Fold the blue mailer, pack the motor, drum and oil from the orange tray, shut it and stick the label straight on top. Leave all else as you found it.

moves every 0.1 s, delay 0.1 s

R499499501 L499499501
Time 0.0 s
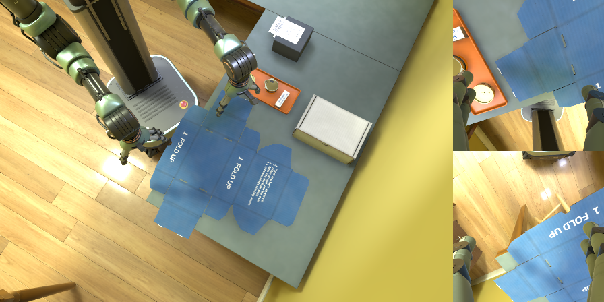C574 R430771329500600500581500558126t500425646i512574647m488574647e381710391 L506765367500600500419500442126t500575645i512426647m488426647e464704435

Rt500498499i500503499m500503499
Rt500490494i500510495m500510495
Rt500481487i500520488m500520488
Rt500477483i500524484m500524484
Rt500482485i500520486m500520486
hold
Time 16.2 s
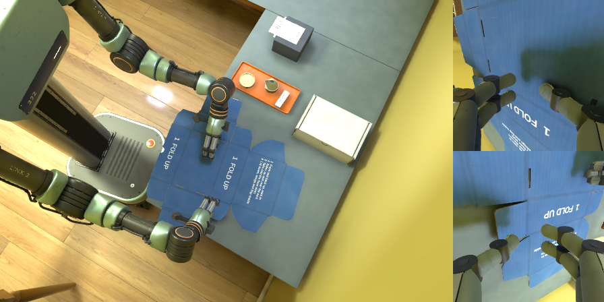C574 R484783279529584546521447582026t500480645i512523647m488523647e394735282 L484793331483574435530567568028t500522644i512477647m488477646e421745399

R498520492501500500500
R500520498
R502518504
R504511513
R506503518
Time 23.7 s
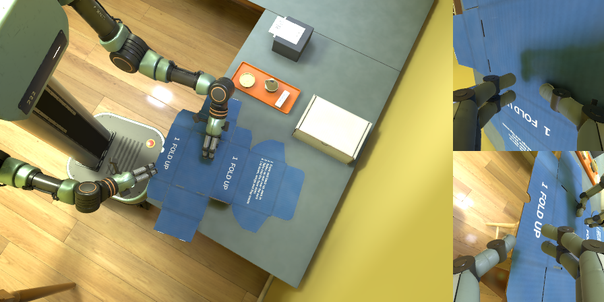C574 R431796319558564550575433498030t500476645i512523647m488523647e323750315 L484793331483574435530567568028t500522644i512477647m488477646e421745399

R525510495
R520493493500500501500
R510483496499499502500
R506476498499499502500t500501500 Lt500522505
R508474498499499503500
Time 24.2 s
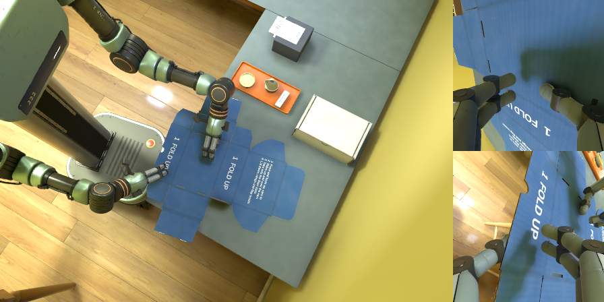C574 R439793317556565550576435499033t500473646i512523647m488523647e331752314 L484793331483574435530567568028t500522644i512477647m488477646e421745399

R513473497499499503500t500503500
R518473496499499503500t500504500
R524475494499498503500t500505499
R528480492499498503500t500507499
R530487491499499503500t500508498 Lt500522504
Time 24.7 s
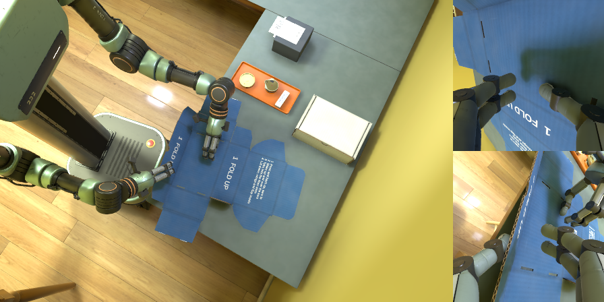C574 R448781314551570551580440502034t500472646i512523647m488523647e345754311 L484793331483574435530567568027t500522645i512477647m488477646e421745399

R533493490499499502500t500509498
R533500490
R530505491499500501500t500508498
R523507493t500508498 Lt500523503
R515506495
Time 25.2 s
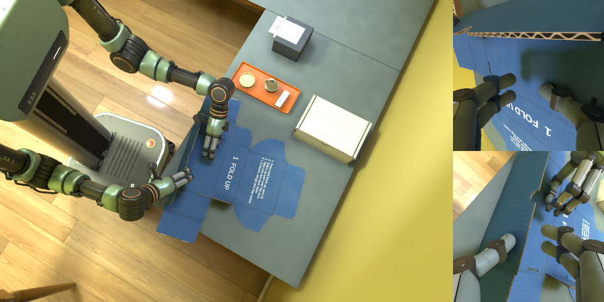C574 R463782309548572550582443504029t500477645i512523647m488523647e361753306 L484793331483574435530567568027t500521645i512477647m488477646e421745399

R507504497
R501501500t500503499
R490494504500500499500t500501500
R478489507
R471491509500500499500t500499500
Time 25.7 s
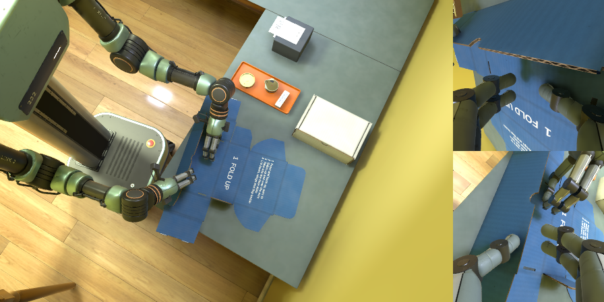C574 R461781309549572550581442504025t500481644i512523647m488523647e361753306 L484793331483574435530567568027t500521644i512477647m488477646e421745399

R469497510501500498500t500497501
R468504511501501498500t500497501
R470509510501501498500t500497501
R481507506t500497500
Rt500498500 Lt500523504
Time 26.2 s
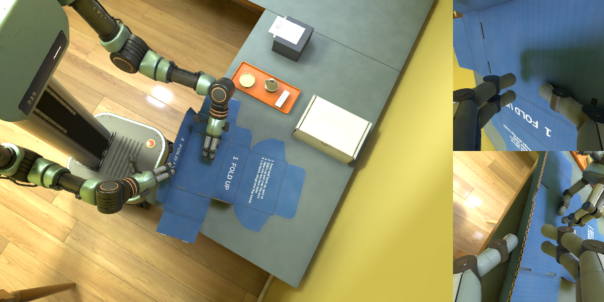C574 R445782315552569550579439502029t500477645i512523647m488523647e341754313 L484793331483574435530567568028t500522644i512477647m488477646e421745399

R500500500
hold
R500501497499500500500
R496505482495498501500
R492510466490497503500
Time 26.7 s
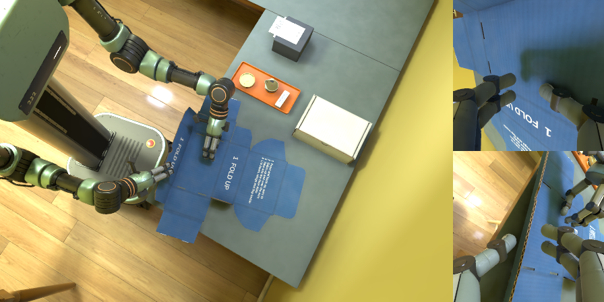C574 R444783312551571549580440505030t500476645i512523647m488523647e341754309 L484793331483574434530567568027t500522644i512477647m488477646e421745399

R491512457488496504500
R493511458488495503500
R505504471492494501500
R517496485495492499500
R524494494497486496500
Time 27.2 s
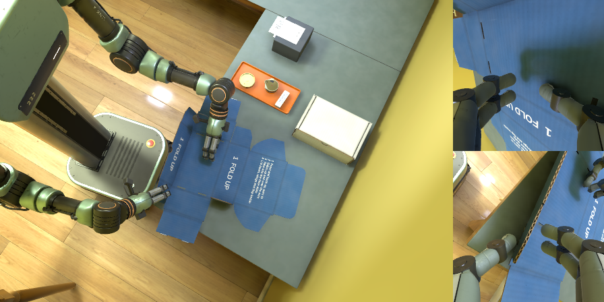C574 R444786294543580541580445523030t500476645i512523647m488523647e344753293 L484793331483574435530567568028t500522644i512477647m488477646e421745399

R526495500497481494500
R525493506497478493500
R523492513497477493500
R519492519498477493500t500501500
R516493524498476492500 Lt500523505
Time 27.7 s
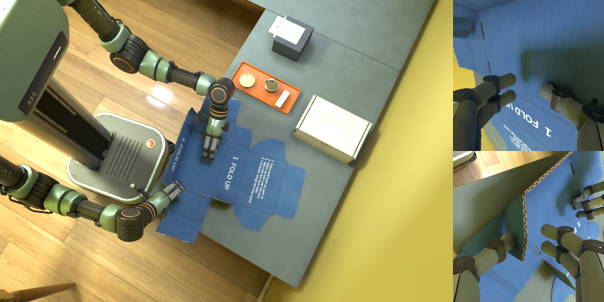C574 R455783297535578551560439551031t500475646i512523647m488523647e359752293 L484793331483574435530567568028t500522644i512477647m488477646e421745399

R510495528499476492500t500502500
R503496530500476492500
R496496529501477492500t500503500
R491497527501479493500 Lt500523504
R488499523502484495500
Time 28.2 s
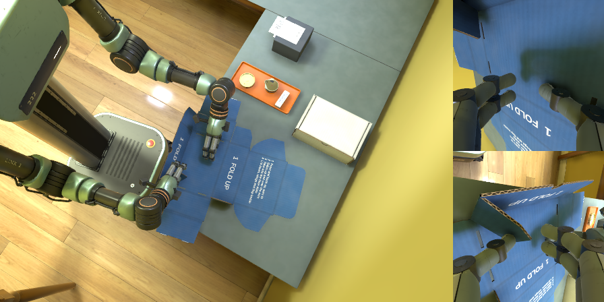C574 R457781313520574564520433571030t500476646i512523647m488523647e372751302 L484793331483574435530567568027t500521645i512477647m488477646e421745399

R486501518503490497500t500502499
R488503512503496499500t500501499
R492503507503499500500
hold
R501500500
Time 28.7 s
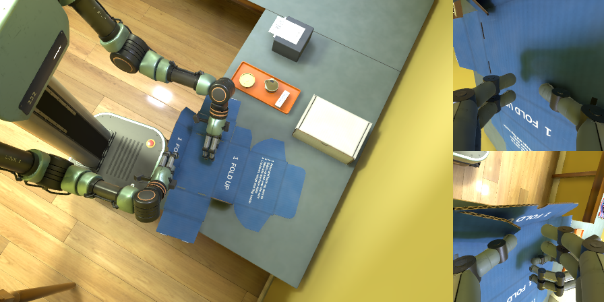C574 R452782319516571569511429570029t500477645i512523647m488523647e369752306 L484793331483574435530567568027t500521645i512477647m488477646e421745399

R509497495498501501500t500499500
R519498491496503501500
R535512490497508499500
R544526491498511497500t500499501
R531529494499508497500t500499501 Lt500523503
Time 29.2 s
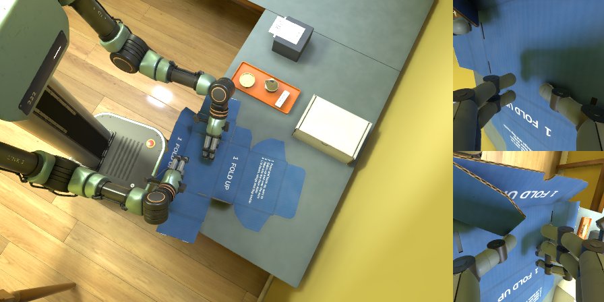C574 R463785316521573565516432571029t500477645i512523647m488523647e375750304 L484793331483574435530567568027t500521644i512477647m488477646e421745399

R511523498 L497506502
R501517499 L496488504501499501500
R499513500 L496468509502497502500
R498510501 L494459521502490504500
R498508503t500492502 L492461533503484506500t500490499
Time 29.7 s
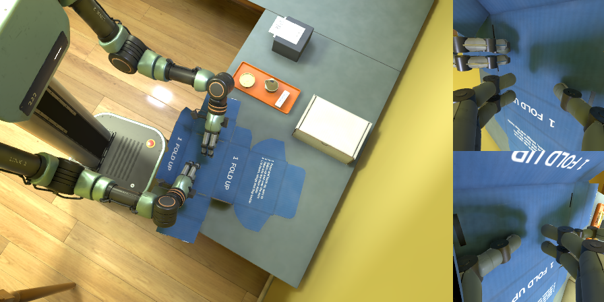C574 R468794313526573563518432571022t500484643i512523647m488523647e378748302 L483783335486575435523566572049t500543648i512477647m488477646e418747401

Rt500489503 L489466541505479508500t500483498
R499506504t500487504 L487472543505477508500t500483498
Rt500485505 L477484540503476509500
Rt500483505 L465494536502475510500
R498506503t500481505 L458502532501475510500
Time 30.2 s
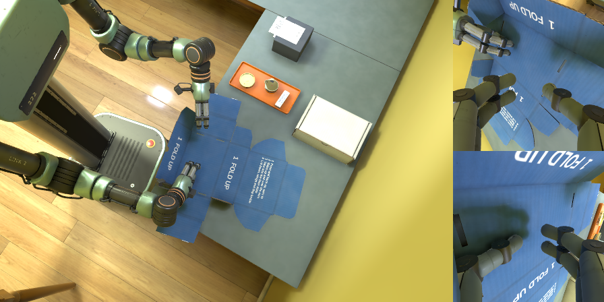C574 R469795314526573563518432571022t500484642i512523647m488523647e378748303 L473771356501579438481561577031t500525646i512477647m488477646e403753419

Rt500480505 L456508529501475510500
Rt500479506 L462516524500477509500
Rt500478506 L472524519500480508500
Rt500477506 L493534508500488505500
Rt500476505 L512539497500496502500
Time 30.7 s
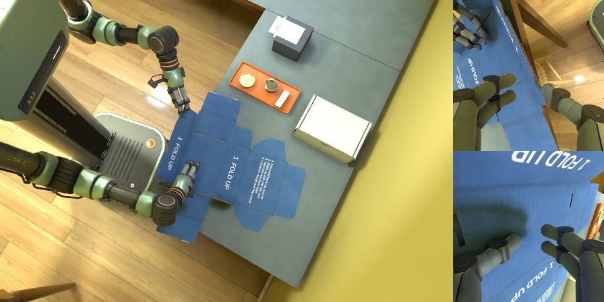C574 R469794314527573563518432571025t500481644i512523647m488523647e378748303 L457781368512580442446555563030t500525646i512477647m488477646e379753432

Rt500475505 L514527495
Rt500474505
Rt500473505
Rt500472505 L500499500
Rt500472504
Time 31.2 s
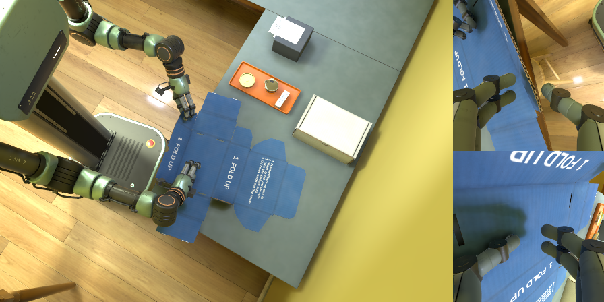C574 R469794314527573563518432571026t500480644i512523647m488523647e378748303 L460788367512580442445555563030t500525646i512477647m488477646e381753430

Rt500472504
L502500499
Rt500471504 L503501499
hold
hold
hold
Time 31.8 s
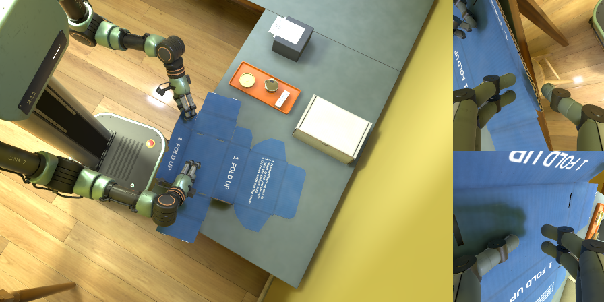C574 R469794314527573563518432571026t500480644i512523647m488523647e378748303 L461788366512580442445555563030t500525646i512477647m488477646e381753429

Rt500471503 L511498498501503499500
L521496496501508497500
Rt500471503 L524493491500514495500
L521491487499519494500
Rt500471504 L515488482499522493500t500499500
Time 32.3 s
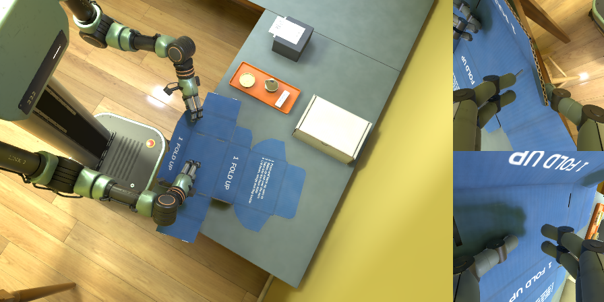C574 R469793315527573563518432571028t500479643i512523647m488523647e378748303 L469786363506579440462558572031t500525646i512477647m488477646e393754426

L510487478498523493500
L504488474498523493500
L499491472497524493500t500498499
L492494471496525493500t500497499
L486497474496524494500
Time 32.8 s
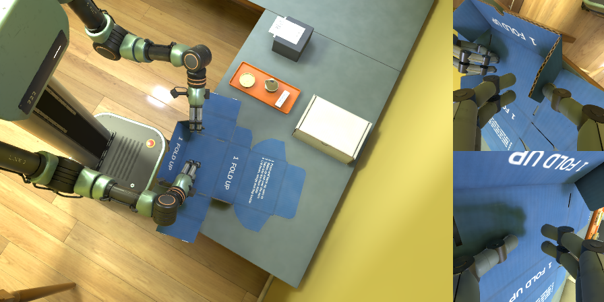C574 R469793315526573563518432571027t500479643i512523647m488523647e378748303 L470780349489576436505564576031t500525646i512477647m488477646e404752413

L481499478495523494500
L477501482495521495500t500497500
L477504488495515497500
L480505492496509499500
Rt500470505 L486506496497504501500
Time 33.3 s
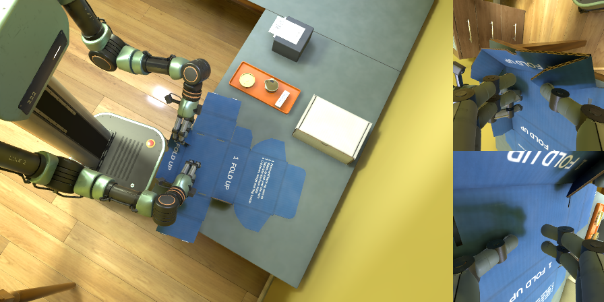C574 R469793315527573563518432571027t500479644i512523647m488523647e378748303 L458781341474572436533569564028t500523645i512477647m488477646e400752405

L491506498
L496504499
L502500499500499500500t500501500
L519495499503496500500
L537491498507493499500t500502500
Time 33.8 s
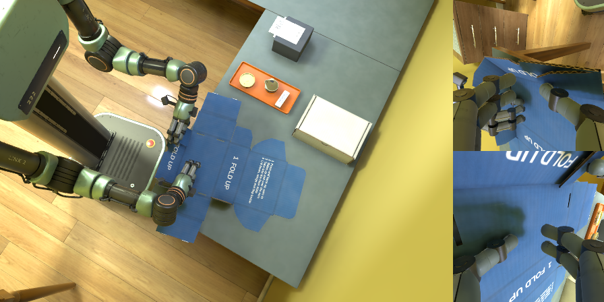C574 R469793314527573563518432571028t500478644i512523647m488523647e378748303 L456782341473571435532570564028t500522645i512477647m488477646e398752405

Rt500471504 L546497496509493498500
L547504496508495497500
L546506501508496495500
L542505509508496495500
L533503523506497495500
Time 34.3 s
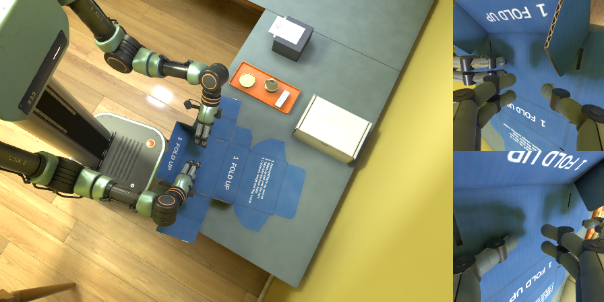C574 R469793314527573563518432571027t500479644i512523647m488523647e378748303 L483783341485583446529556577030t500524645i512477647m488477646e419746401

L522500537503499495500
L512499544503499495500
L506501547503499495500
L499505546503500496500
L494507545503500497500
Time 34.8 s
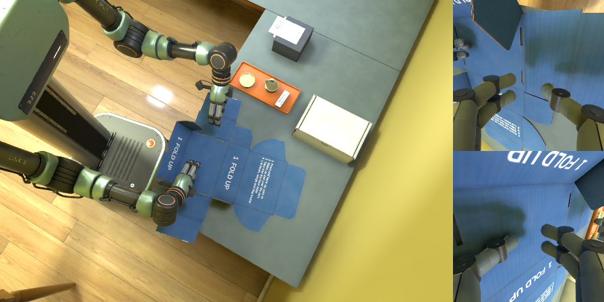C574 R469793314526573563518432571027t500479644i512523647m488523647e378748303 L490784364493586450532549581030t500524645i512477647m488477646e420748419

Rt500471503 L492507546503500497500
L492508545502500497500
L493513541502499498500
L494517534502499498500
Rt500471504 L496517519
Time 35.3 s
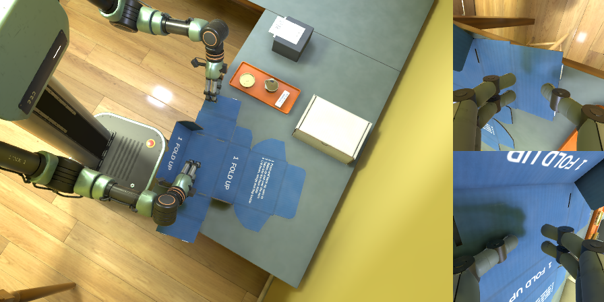C574 R469793315526573563518432571028t500478644i512523647m488523647e378748303 L486790387498589454534544583030t500524645i512477647m488477646e414747441

L498514504
L499510497
L500507496
hold
hold
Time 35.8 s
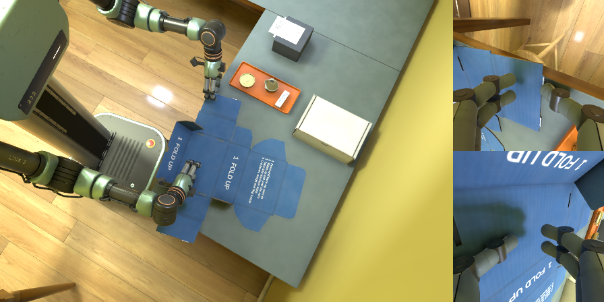C574 R469793315527573563518432571028t500478644i512523647m488523647e378748303 L486794388499589454534544583029t500523645i512477647m488477646e412748441

L499501496t500502501
L498501493
L498501492
L498501493t500502501
Rt500472504 L499500495
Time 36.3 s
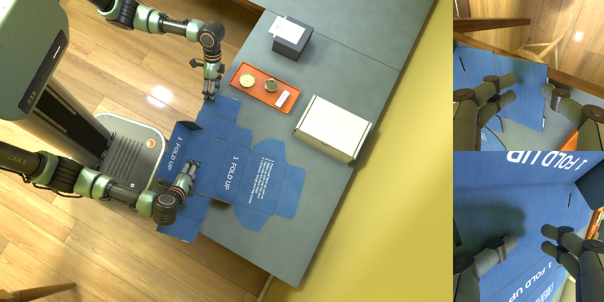C574 R469793315527573563518432571028t500478644i512523647m488523647e378748303 L485794387499589455534543584031t500525645i512477647m488477646e412748440

L499499496
Rt500472505 L499492496498500501500
L499485495497501501500
L499479493496501502500t500496499
L498477490495501502500
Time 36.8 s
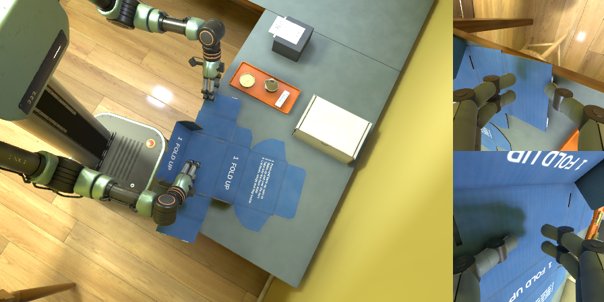C574 R469793314527573563518432571028t500479644i512523647m488523647e378748303 L485788386497588452534546582036t500530647i512477647m488477646e413748441

L496477486495501502500t500493499
Rt500472504 L495479481495501502500t500490498
L494482477494501502500t500489498
L496485473493500502500t500487497
L513487469496500502500t500486497
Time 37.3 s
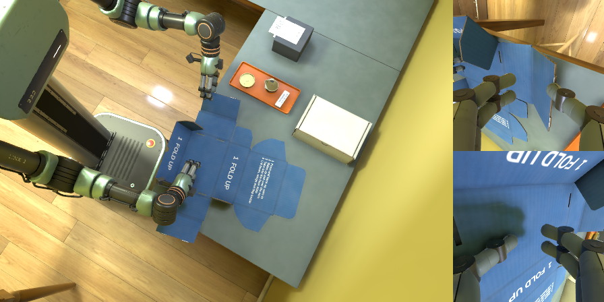C574 R469793315527573563518432571028t500478644i512523647m488523647e379748303 L482777379495584446534552578032t500527645i512477647m488477646e415747439

Rt500473504 L535489467500500500500t500489498
L548494465503500499500t500499501
L548501465505499498500t500505502
L546507465506499498500t500506502
L542515469506499498500t500505501
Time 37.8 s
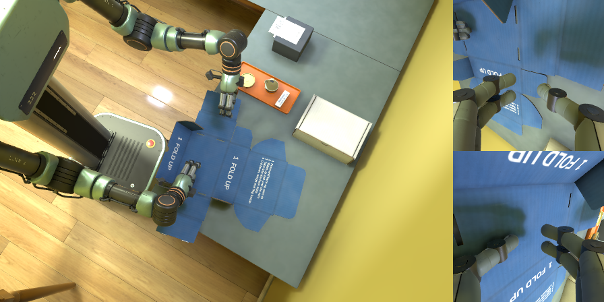C574 R469793314526573563518432571027t500479644i512523647m488523647e378748303 L504776360496587451534547581027t500522645i512477647m488477646e433741413

L528532479504499498500
L512546491502499499500
L502540498501499499500
L500523499
L500511498
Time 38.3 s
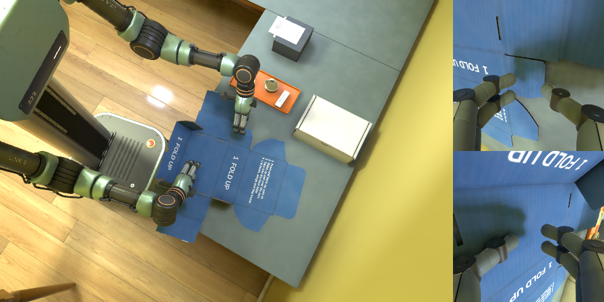C574 R469793314526573563518432571027t500479644i512523647m488523647e378748303 L511793354498589454534544583030t500524646i512477647m488477646e437736406

Rt500471504 L500507498
L500503498
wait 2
Rt500471503
hold
L500501497t500502500
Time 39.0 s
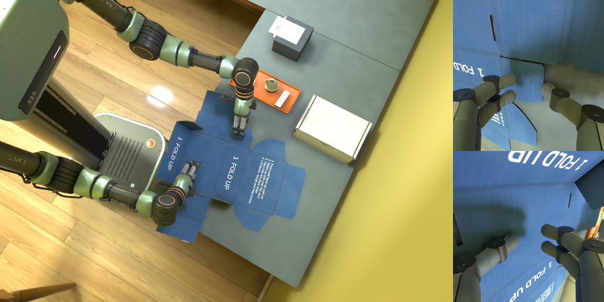C574 R469794314527573563518432571027t500479644i512523647m488523647e378748303 L511794354499589454534543583029t500523645i512477647m488477646e437736406

L499501495
Rt500471504 L498501493t500502501
L498501492
L498500494
L498499496
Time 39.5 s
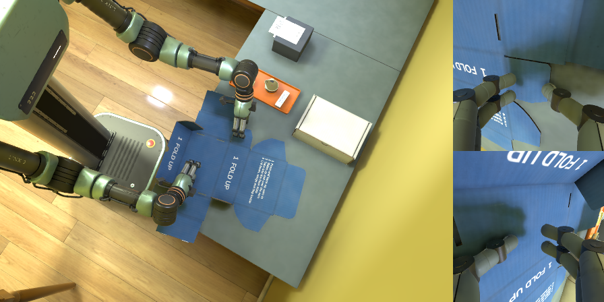C574 R469793315527573563518432571028t500478643i512523647m488523647e378748303 L511794352499589455534543584032t500526646i512477647m488477646e437736404

L499495497499500501500t500499500
L499490498497501502500t500498500
L499485497496501501500t500496499
L498483496496501501500t500495499
Rt500471505 L498483493496500501500t500494499
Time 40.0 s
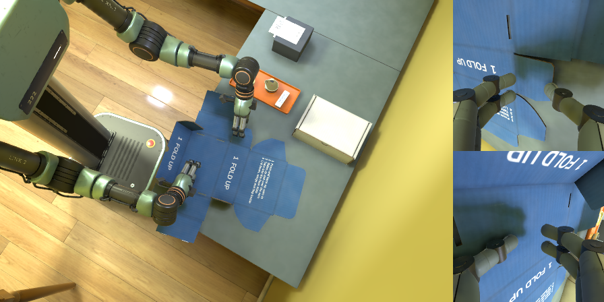C574 R469793315526573563518432571028t500479643i512523647m488523647e378748303 L510788351497587451534547581034t500528647i512477647m488477646e437736405

L498484490496500502500
L497485488496501502500t500493498
L497486488496501502500t500492498
L500492498
Rt500472504 L504499511
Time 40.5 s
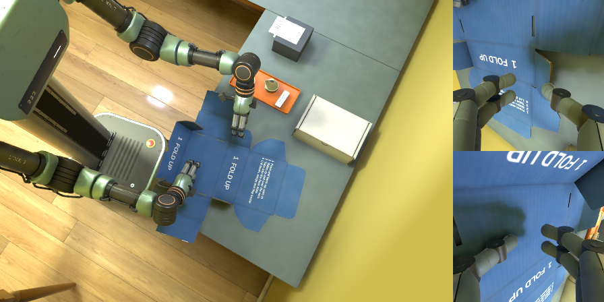C574 R469793314526573563518432571027t500479644i512523647m488523647e378748303 L510781348494584447534552579028t500522645i512477647m488477646e438736405

L506507517499500500500t500501500
L506513516t500503501
Rt500471504 L504518511499500500500
L503520507499500500500
L501520501t500501500
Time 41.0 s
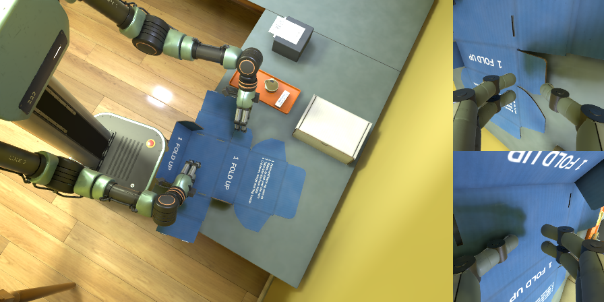C574 R469793314526573563518432571027t500479644i512523647m488523647e378748303 L512787355494583445534553578029t500523645i512477647m488477646e439736409

L499518495499500500500t500501500
L496512487
L494503482
L495494483
L497488487499500501500
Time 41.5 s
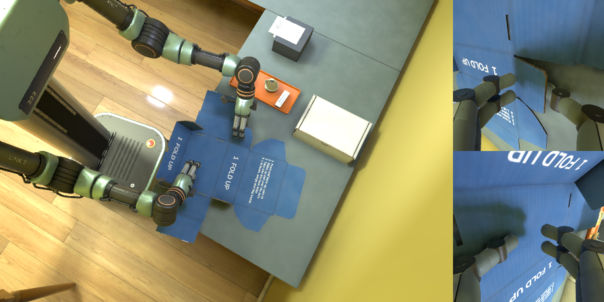C574 R469793314526573563518432571027t500479644i512523647m488523647e378748303 L510792349494583444534554577030t500524646i512477647m488477646e438736406

L497483488496501502500
Rt500470504 L496479486494501502500
L495481481493501502500
L493486477493501502500
L492493474493501502500t500498499
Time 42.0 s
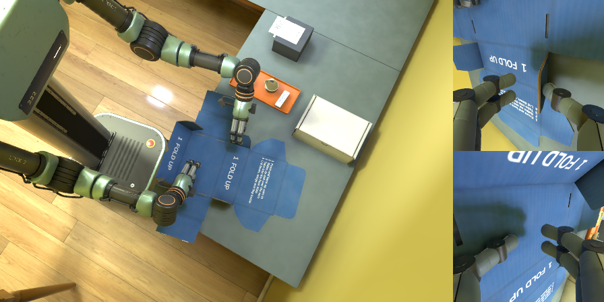C574 R469793314526573563518432571027t500479644i512523647m488523647e378748303 L507783340490577436533563571032t500526646i512477647m488477646e438735403

L492499474493501503500
L493506476494501502500t500497499
L494511478496501501500
L495515482
L496515486499500500500
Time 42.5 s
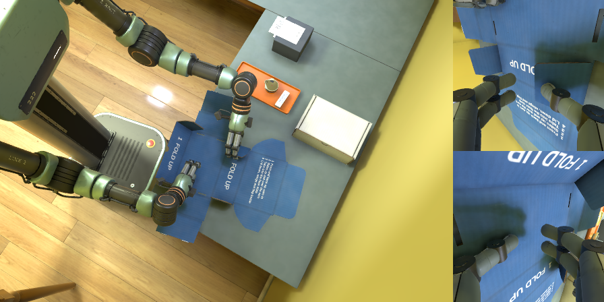C574 R469793314527573563518432571027t500479644i512523647m488523647e378748303 L503786328487570430532570564029t500523645i512477647m488477646e438734398

L497514491
L498511494
L499507497t500500501
L501501500t500501501
L505489507
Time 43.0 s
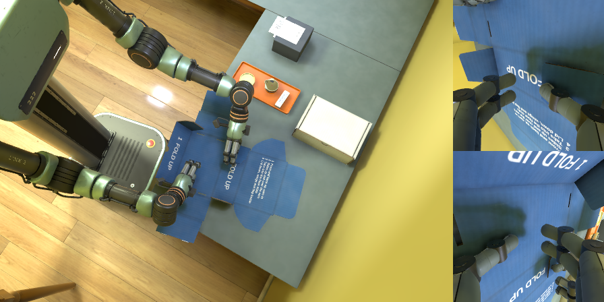C574 R469793314527573563518432571027t500479644i512523647m488523647e378748303 L502791325487570430532570564028t500522645i512477647m488477646e438733396

L509478515t500502501
L513478524503499499500
L516486528508499499500t500502500
L516499523519499501500t500501500
L515511515529498504500
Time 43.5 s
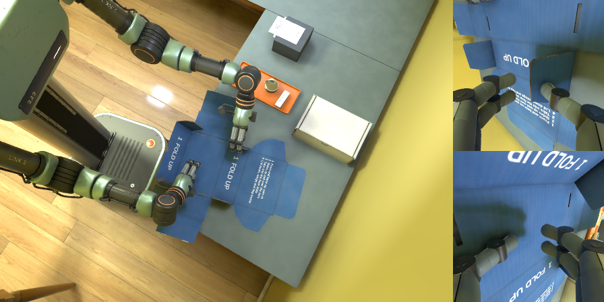C574 R469793314527573563518432571027t500479644i512523647m488523647e378748303 L509783337489579440531560573030t500524646i512477647m488477646e442731399

L510516508526498504500
L504515503513500502500
L500512501
Rt500469503 L500505500
L500501500
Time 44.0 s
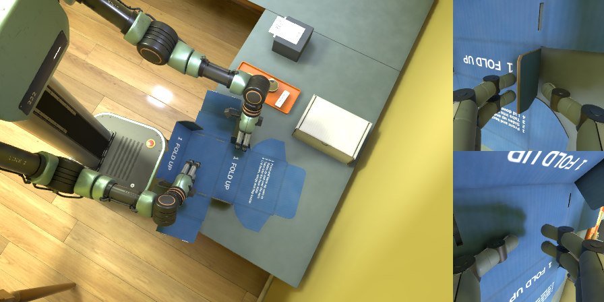C574 R469793314526573563518432571027t500479644i512523647m488523647e378748303 L512790340486591460529542586030t500524646i512477647m488477646e448722393

hold
hold
Rt500470504
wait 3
Lt500494499i500505500m500504500
hold
Lt500494500i500505500m500504500
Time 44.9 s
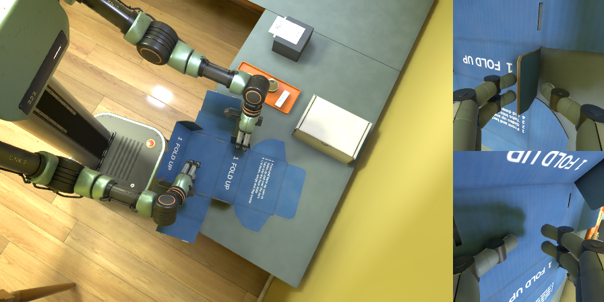C574 R469793315527573563518432571028t500478644i512523647m488523647e378748303 L512790340487591460529542586024t500520645i512480647m488479646e448722393

Rt500471504 Lt500495500i500505500m500504500
Lt500496500i500505500m500504500
Lt500495500i500505500m500504500
Lt500495500i500505500m500504500
Rt500471505 Lt500495500i500505500m500504500
